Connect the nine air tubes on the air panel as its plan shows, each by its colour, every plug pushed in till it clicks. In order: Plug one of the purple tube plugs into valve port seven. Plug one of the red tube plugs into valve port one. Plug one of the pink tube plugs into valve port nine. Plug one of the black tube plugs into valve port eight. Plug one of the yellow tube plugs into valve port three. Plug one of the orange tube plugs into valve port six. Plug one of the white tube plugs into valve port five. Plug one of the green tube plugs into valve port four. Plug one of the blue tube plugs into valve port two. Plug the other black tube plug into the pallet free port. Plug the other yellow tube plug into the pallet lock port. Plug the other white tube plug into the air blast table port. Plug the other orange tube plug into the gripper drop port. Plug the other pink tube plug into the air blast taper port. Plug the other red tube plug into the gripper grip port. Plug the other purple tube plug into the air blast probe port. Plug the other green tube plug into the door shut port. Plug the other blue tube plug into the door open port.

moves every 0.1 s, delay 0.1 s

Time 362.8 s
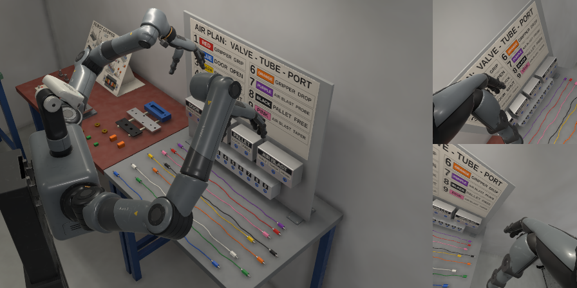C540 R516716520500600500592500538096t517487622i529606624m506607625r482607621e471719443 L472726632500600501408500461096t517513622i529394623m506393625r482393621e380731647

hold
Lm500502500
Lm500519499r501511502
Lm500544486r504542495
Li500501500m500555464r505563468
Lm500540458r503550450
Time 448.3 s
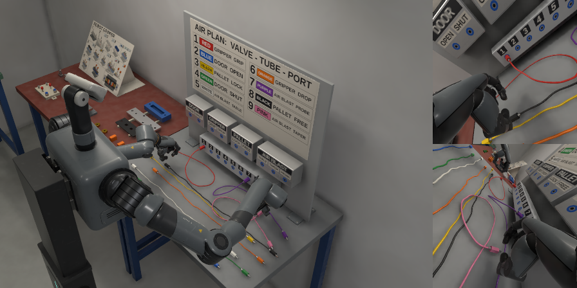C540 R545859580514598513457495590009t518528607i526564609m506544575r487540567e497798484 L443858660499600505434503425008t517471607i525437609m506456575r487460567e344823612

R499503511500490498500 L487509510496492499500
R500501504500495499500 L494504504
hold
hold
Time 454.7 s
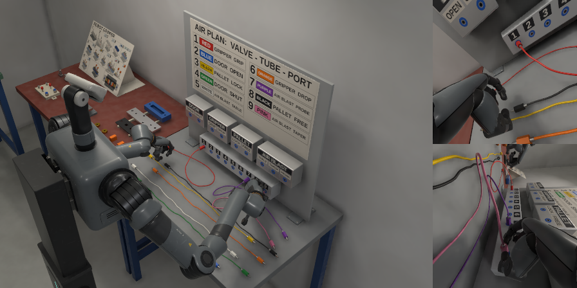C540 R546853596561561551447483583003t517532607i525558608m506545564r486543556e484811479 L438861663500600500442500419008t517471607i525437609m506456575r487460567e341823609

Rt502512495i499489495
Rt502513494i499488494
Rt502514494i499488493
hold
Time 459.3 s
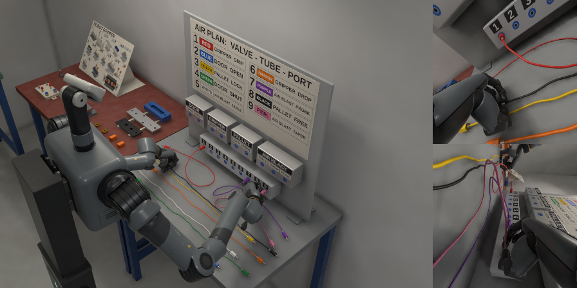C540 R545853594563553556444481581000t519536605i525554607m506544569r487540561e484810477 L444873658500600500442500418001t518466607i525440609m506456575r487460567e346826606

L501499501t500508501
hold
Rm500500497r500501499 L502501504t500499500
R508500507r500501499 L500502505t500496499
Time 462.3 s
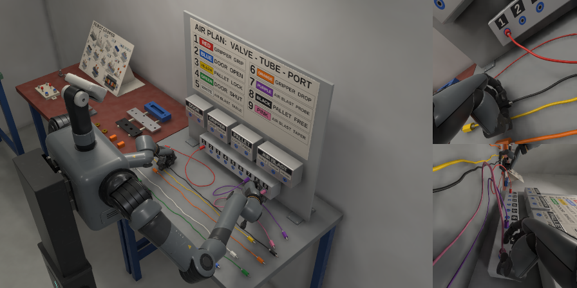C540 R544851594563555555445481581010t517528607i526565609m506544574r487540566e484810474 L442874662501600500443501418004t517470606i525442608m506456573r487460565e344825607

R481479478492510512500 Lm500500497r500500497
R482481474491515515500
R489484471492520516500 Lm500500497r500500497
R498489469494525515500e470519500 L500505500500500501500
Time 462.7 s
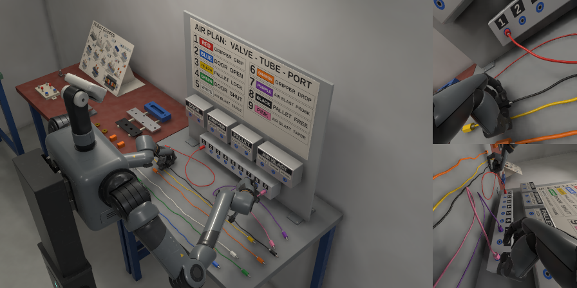C540 R535842582557574536464483592009t517528608i526564609m506544575r487540567e473815467 L442874662501600500443501418003t517469607i525443608m506456569r487460561e344825607

R505494468496528515500e472519506 L500504500505500505500m500500497r500500497
R508496468496529515500e477516509 L500504500512499510500
R509497469496529515500 L500505499517499514500m500500497r500499498
R510498469497529515500 L501505499519499516500
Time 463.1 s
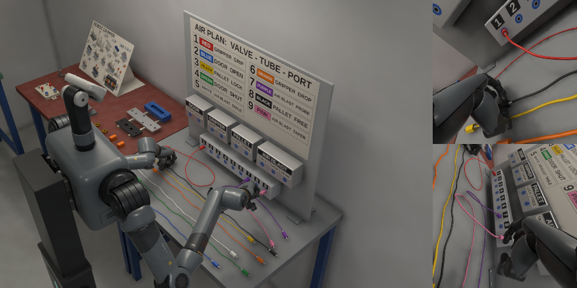C540 R536839569550586512502485599009t517529608i526564609m506544575r487540567e464821469 L441873662494599509443503418003t517469607i525443608m506456566r487460558e346826607

R509502471500529515500 L501506499520500517500
R507505474502528516500 L500507500520500517500m500499499r500499499
R505507476504527517500 L500508500521499517500
R505509479506526516500 L499508500521499517500
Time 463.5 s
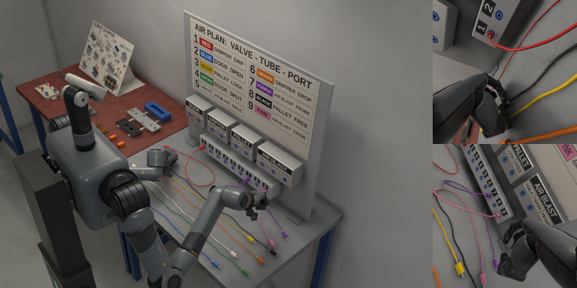C540 R539840555530595495546490588009t517529608i526564609m506544575r487540567e459825474 L441873662471588536442514420002t516468606i525443607m506456564r487458557e353828608

R504510481506525515500 L499508501518500515500e517501506
R503509483505523514500 L498509502513500511500e513500506
R502507487504517511500 L497509503507500507500
R502505493503510507500
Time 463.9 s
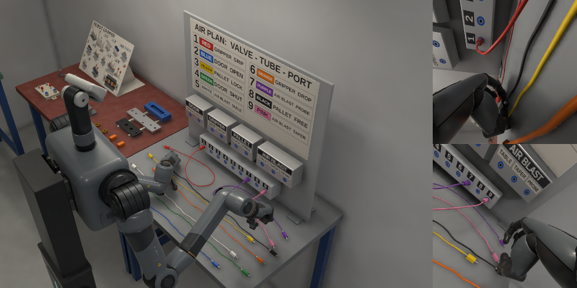C540 R540844544504600498579498561009t517529608i526564609m506544575r487540567e453828479 L442872662454567558438523425003t516468606i525443607m506455563r487458557e361828610

R501503497501505503500
R501500501500502501500
hold
hold
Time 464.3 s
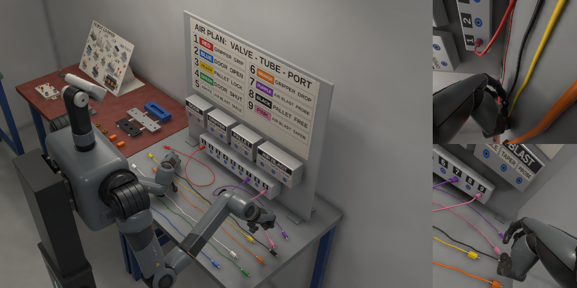C540 R540844542500600501583500555009t517529608i526564609m506544575r487540567e453828480 L442872662453566559438523425003t516468606i525443607m506455563r487458557e361828610

R500501502
hold
L497508503t502494498i499505499m500500501
L496505503t503489496i499508497r500500501
L497500502499500501500t503487495i499511495
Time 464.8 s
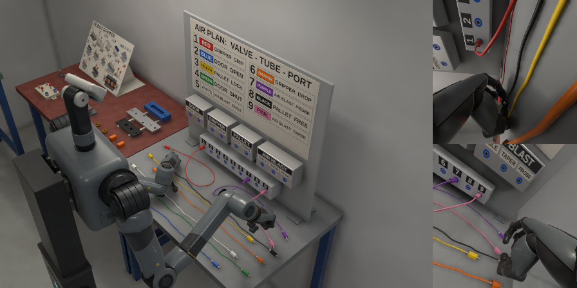C540 R540845543500600501583500555009t517529608i526564609m506544575r487540567e453828480 L441872662453566558438522425002t516468606i525443607m506455564r487458557e361828610

L500491500497502502500r500499500
L507481495496506502500t503487495i499512494m500500499
L516473486496512500500
L525471477496518500500
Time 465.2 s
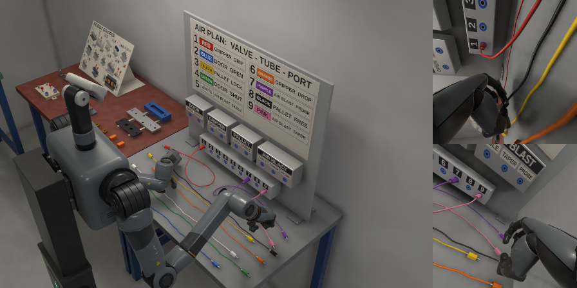C540 R540845543500600500583500555009t517529608i526564609m506544575r487540567e453828480 L443866661455568558433517428001t515467607i525444608m506455564r486457557e360828610

L532471470496523500500
L538472467496527499500e500495511
L540473465496529498500e502494514
L541473465496529498500e507495514
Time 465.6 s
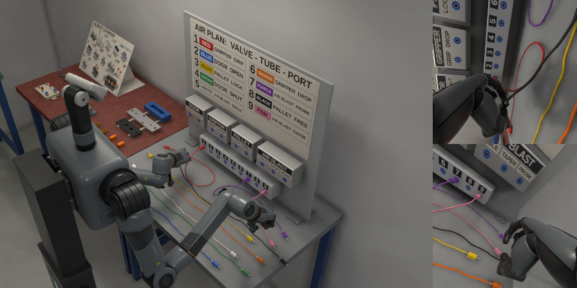C540 R540845543500600500583500555009t517529608i526564609m506544575r487540567e453828480 L459854648479572566411514456001t515467607i525444609m506455563r486457557e359827613

L541477465497528498500e512496513
L542482465498526499500e518496512
L545488463498524499500e525496510
L548492462498523499500e530496508
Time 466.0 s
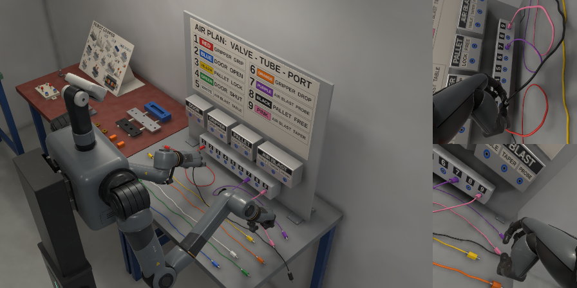C540 R540844543500600500583500555009t517529608i526564609m506544575r487540567e453828480 L481845630510575566401515498001t515467607i525444609m506455563r486457557e367824620

L547495463499522500500e533495506
R500500500 L547497464499521500500e535494505
L546498464499520499500e536492504
L546498464499520499500
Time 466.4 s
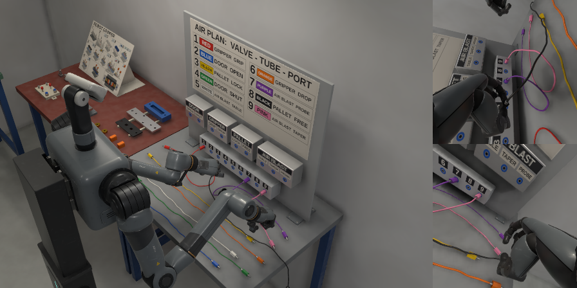C540 R540845543500600500583500555009t517529608i526564609m506544575r487540567e453828480 L500843616527575560404514525001t515467607i525444609m506455563r486457557e379823621

L547498465500521499500
L546500468500520500500
L541505476499516500500
L534510486499511499500
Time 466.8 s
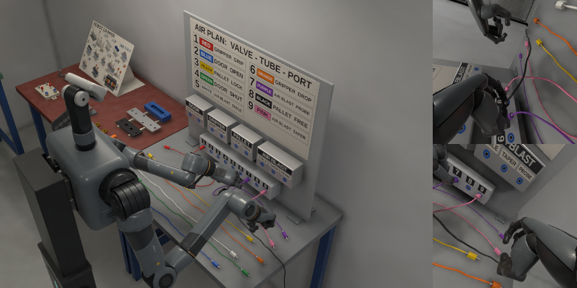C540 R540845543500600500583500555009t517529608i526564609m506544575r487540567e453828480 L520843601543575550415514552001t515467607i525444609m506455563r486457557e395817622

L525516498499507499500
L519520507
L515521511499501500500
L512518511
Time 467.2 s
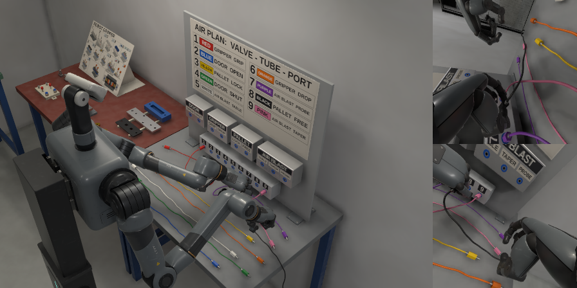C540 R540845543500600500583500555009t517529608i526564609m506544575r487540567e453828480 L531850601547575546420514559001t515467607i525444609m506455563r486457557e404814620

L508513507
L504507504
hold
hold
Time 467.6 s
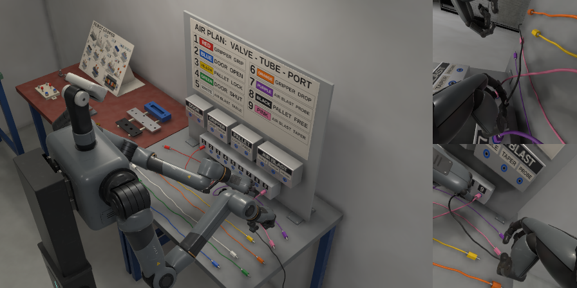C540 R540845543500600500583500555009t517529608i526564609m506544575r487540567e453828480 L534855603547575546420515559001t515467607i525444609m506455563r486457557e407813618

hold
hold
hold
L499499499
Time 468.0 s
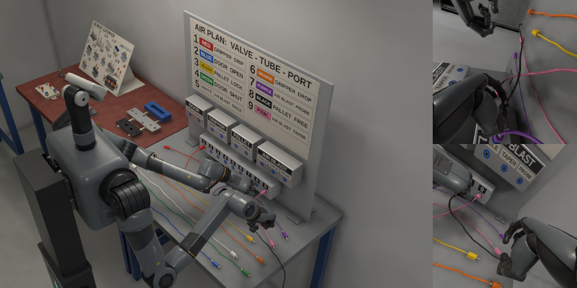C540 R540845543500600500583500555009t517529608i526564609m506544575r487540567e453828480 L534855603547575545420515559001t515467607i525444609m506455563r486457557e407813618

L498498499
L499498499
hold
hold
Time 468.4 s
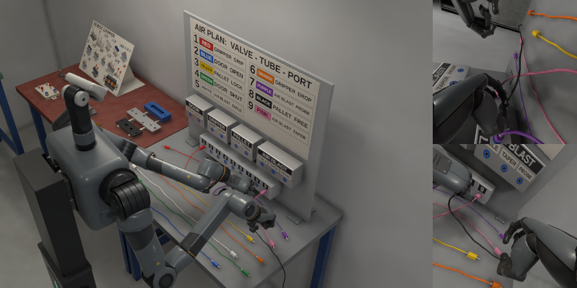C540 R540845543500600500583500555009t517529608i526564609m506544575r487540567e453828480 L533854603547575545420515559001t515467607i525444609m506455563r486457557e407814618

hold
L503500503
L507499506501498500500
L508499507
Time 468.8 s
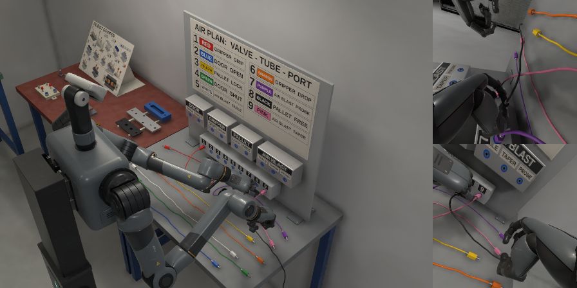C540 R540845543500600500583500555009t517529608i526564609m506544575r487540567e453828480 L535854604547575546420514558001t515467607i525444609m506455563r486457557e408813617

L507499506501499500500
L505499505502500499500
L504499503502500498500
L502498502503501497500
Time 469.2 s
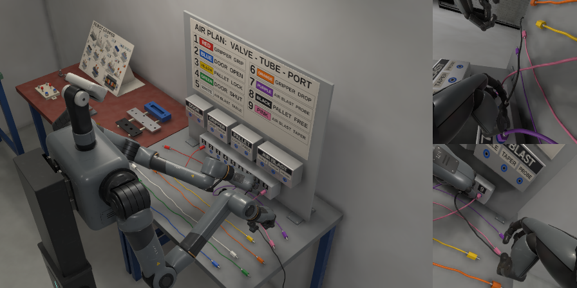C540 R540845543500600500583500555009t517529608i526564609m506544575r487540567e453828480 L537854606547574548419514557001t515467607i525444609m506455563r486457557e410812617

L500497501504502495500
L500496501507503492500
L500497501510503489500
L501498502509502491500
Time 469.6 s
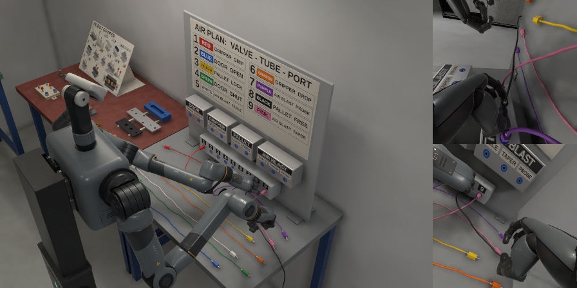C540 R540845543500600500583500555009t517529608i526564609m506544575r487540567e453828480 L538852606555565552423516561001t515467607i525443609m506455563r486457557e408814615

L501500502505501495500
L501500502502501497500
hold
hold
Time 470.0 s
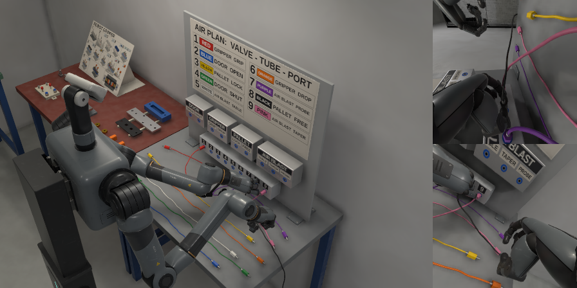C540 R540845543500600500583500555009t517529608i526564609m506544575r487540567e453828480 L538852607560557556425517564001t515467607i525443609m506455563r486457557e405818610

hold
hold
L501500503501500498500
L501501503502501497500t505483491i499517488
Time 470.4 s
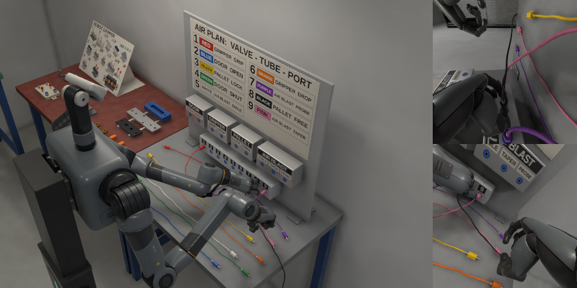C540 R540845543500600500583500555009t517529608i526564609m506544575r487540567e453828480 L538852607561557556425517564001t515467607i525443609m506455563r486457557e405818610

L501501505502501498500t505482491
L502501506502500498500i499518487
L503502508t504481490
L504502510
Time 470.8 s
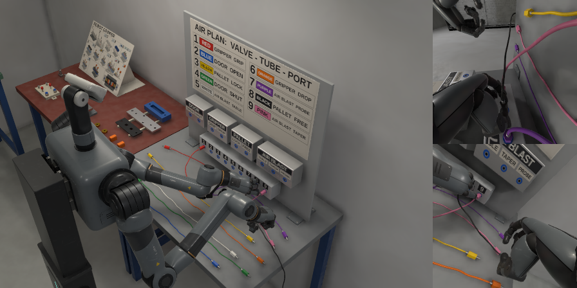C540 R540844543500600501583500555009t517529608i526564609m506544575r487540567e453828480 L539852607563553557426518565001t516467607i525443609m506455563r486457557e405820607

L504501510
hold
hold
hold
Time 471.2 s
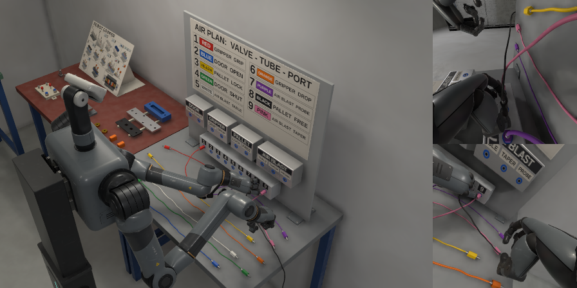C540 R540844542500600501583500555009t517529608i526564609m506544575r487540567e453828480 L539852607563553557426518565001t516467607i525443609m506455563r486457557e405819607

L501501506t502487494i499512492
L500501504t501497499i500503499e500498506
Lt500501500i500499500e501498506
L499500503t500502500i500499500
L495500499t500503500i500498500
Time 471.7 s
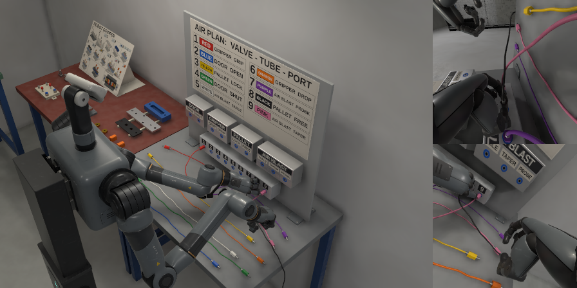C540 R540845543500600500583500555009t517529608i526564609m506544575r487540567e453828480 L539852608563553557426518565002t516467607i525442609m506455563r486457557e405819608

L490500495t500505500i500498500
L487499492t500508502i501494499m500501503r500501502
L487498492t501507501m500501507r500502506
L492499495m500502507r500503507
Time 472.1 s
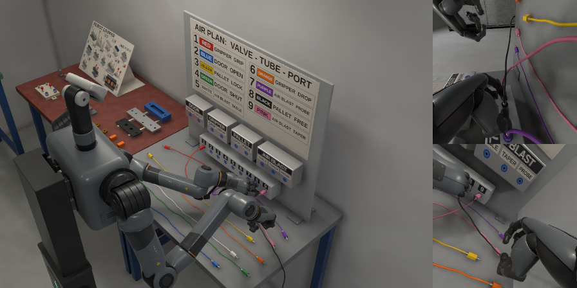C540 R540845543500600500583500555009t517529608i526564609m506544575r487540567e453828480 L535852605563553557426518565009t516472608i525437609m506456565r487458558e402821609

Lt501502500i500499500m500500506r500501506
Li500501500m500500505r500500504
Lt501500500
hold
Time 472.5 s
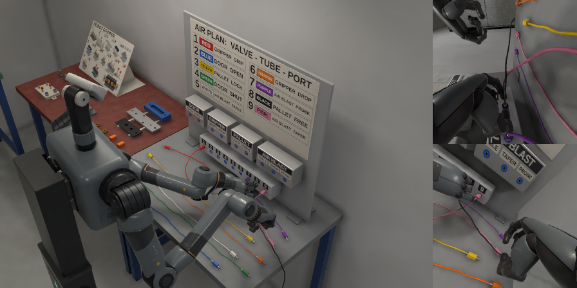C540 R540845543500600500583500555009t517529608i526564609m506544575r487540567e453828480 L534852604563553557426518565011t517474608i526435609m506457573r487459565e400821609

Lt501500500i500501500r500500501
Lt500496500i499505500
Lt500496500
Lt500496500i500505500
Li500504500
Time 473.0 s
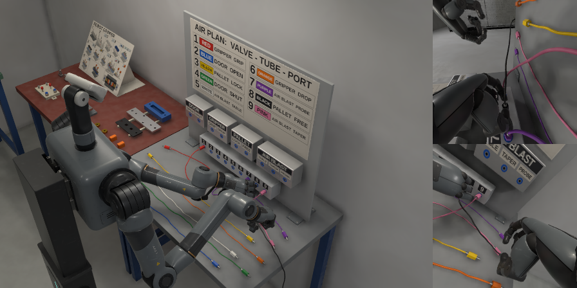C540 R540845543500600500583500555009t517529608i526564609m506544575r487540567e453828480 L534852604563553557426518565006t517470608i525440609m506457574r487459567e400821609

Lt500498500
Lt500497500
Lt500496500
L500500500t500500499i500502499
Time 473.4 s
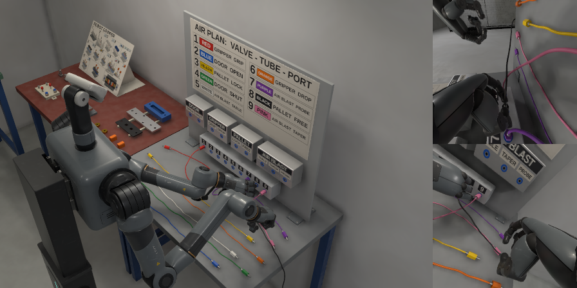C540 R540845543500600500583500555009t517529608i526564609m506544575r487540567e453828480 L534852604563553557426518565001t517467608i525443609m506457574r487459567e400821609

Lt501496498i500506497m500500499r500500498
Lt501493496i499510495m500500497r500500497
Lt501492496i499509495r500500497
L500500500t499500501i500497501m500500502r500501502
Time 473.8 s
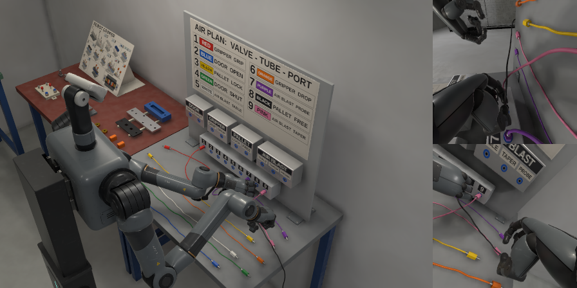C540 R540845543500600500583500555009t517529608i526564609m506544575r487540567e453828480 L534852604563553557426518565000t518464606i525446608m506457573r487459565e400821609

L500500500t499501502
Lt499501503i500496502
L502500501i500499501
L504500503t501500500
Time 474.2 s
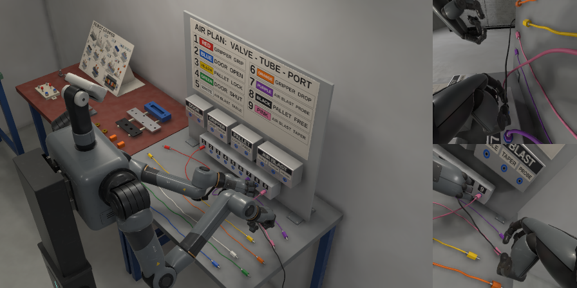C540 R540845543500600500583500555009t517529608i526564609m506544575r487540567e453828480 L534852604563553557426518565000t517464608i525443609m506457575r487460567e400821609

L505500506t500500499i500501499
L506500508
L507500510
L507501512i500499501
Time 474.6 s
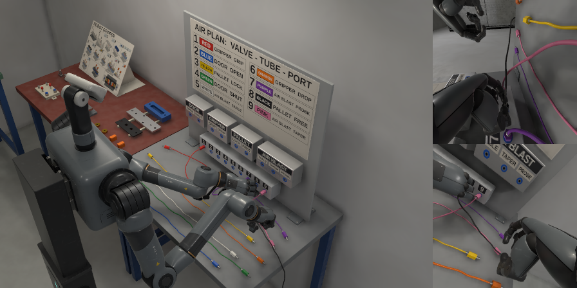C540 R540844543500600500583500555009t517529608i526564609m506544575r487540567e453828480 L536852605563553557426518565000t517465608i525444608m506457575r487460567e402821609

L506502512t501496499i500501501m500500499r500499499
Lt502493497i500504500m500500497r500500497
L504502509t502489495i499507498
R501501502 L502502509t502488494i499508497m500500497r500500497
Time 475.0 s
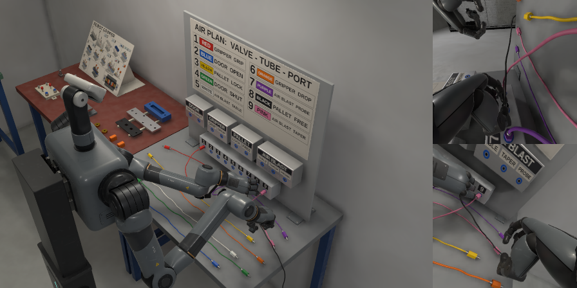C540 R540844542500600501583500555009t517529608i526564609m506544575r487540567e453828480 L537852606563553557427518565000t517465608i525444607m506457574r487460565e403820609

Lm500500497r500500497
L502502508m500500497r500500497
L499502505m500500497r500500497
L497501501i500507498m500500497r500500497
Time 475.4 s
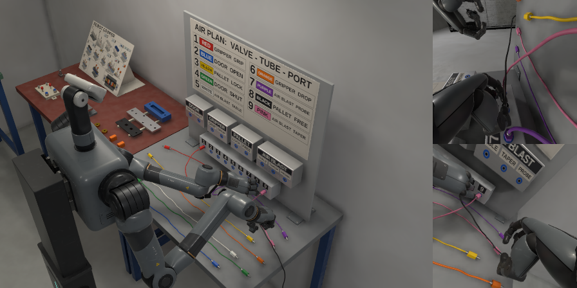C540 R540844543500600501583500555009t517529608i526564609m506544575r487540567e453828480 L537852606563553557427518565000t517465608i525444607m506456570r487460562e403820609

R500500501 L495501497t502490495m500500497
L493501494t502491496m500500497r500499498
L492500492t502494497i500507496m500500497
L494499494t501497499i499505497m500499498r500499499
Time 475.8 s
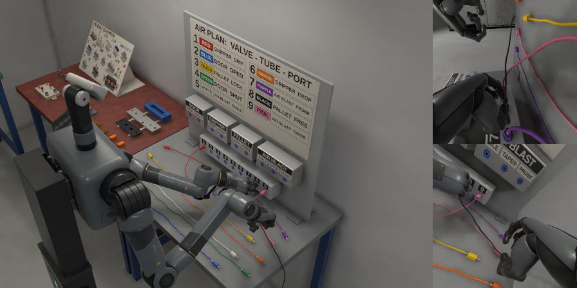C540 R540845543500600500583500555009t517529608i526564609m506544575r487540567e453828480 L535852605563553557426518565000t517461607i525444609m506456565r487459558e401821609

R500499499 L498500497t501500500i500502499m500499498r500499499
L501500499t500503502i500500501m500500502r500499501
L503500501m500501505r500500504
R499500499 L504500504m500501507r500501505
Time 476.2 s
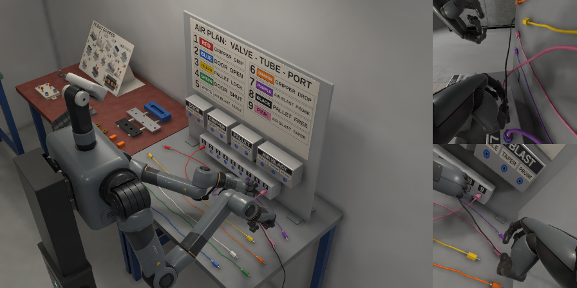C540 R540845543500600500583500555009t517529608i526564609m506544575r487540567e453828480 L535852604563553557426518565000t517460607i525445609m506456564r487458558e401821608

L505500508m500500506r500501505
R500500501 L506501511m500500504r500501504
L507502511m500500503
L506502510
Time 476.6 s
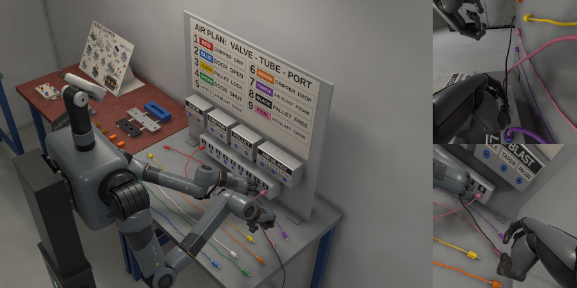C540 R540844542500600500583500555009t517529608i526564609m506544575r487540567e453828480 L536852606563553557426518565000t518462607i525444609m506457572r487459564e403820609

Lt499500501r500500501
Lt500499501i500502499
R503502503 L505503509t500498501i500503499m500500499r500500499
R502502503 L504503510t500497501i500504499m500500498r500500498
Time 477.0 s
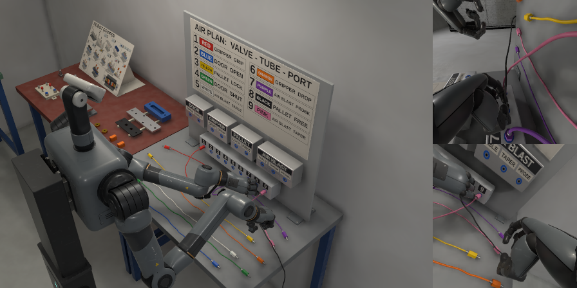C540 R539844542500600501583500555009t517529608i526564609m506544575r487540567e453828480 L536852606563553557426519565000t518463606i525444609m506457573r487460565e403820609

Lt500495500i500506498m500500497r500500497
Li500505498
L504502509t500500501i500501499m500500501r500500501
L503502507t499506502i500495500m500500503r500500503
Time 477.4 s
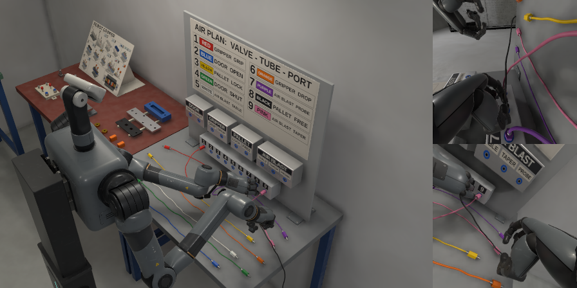C540 R539844542500600501583500555009t517529608i526564609m506544575r487540567e453828480 L536852606563553557427519565000t518462606i525444609m506457571r487460562e403820609

L502501503t499510502i501493500m500499504r500500504
L500497500499500501500t499511503i501493501
L496492495497500503500t499509502i500493502
L490485490495498505500t500504501
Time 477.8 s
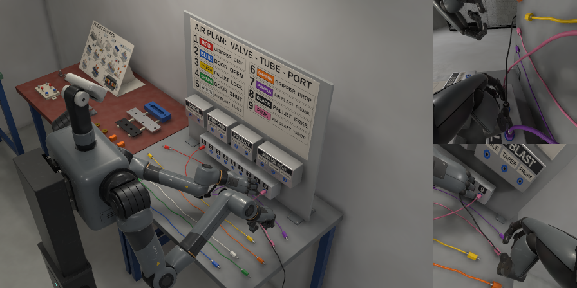C540 R540845543500600500583500555009t517529608i526564609m506544575r487540567e453828480 L536851606562554556426518565007t517470608i525437608m506456575r487460567e403820610

L483480485492495507500t500501500i500499500
R500499498 L476479483489493509500t500499500i500501500
L469481488489490510500i500502500
R500501500 L464487499490486509500
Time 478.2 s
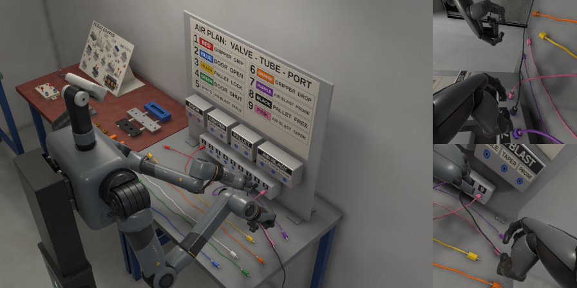C540 R540845543500600500583500555009t517529608i526564609m506544575r487540567e453828480 L527843600552567553419518556010t517472608i526435609m506456575r487460567e401818616

R499503502500501500500 L460495515492484507500t500499500
R497509504 L457501529494483504500
R495518507499502500500 L454504537495483502500
R493525508499504500500 L453506540495482502500
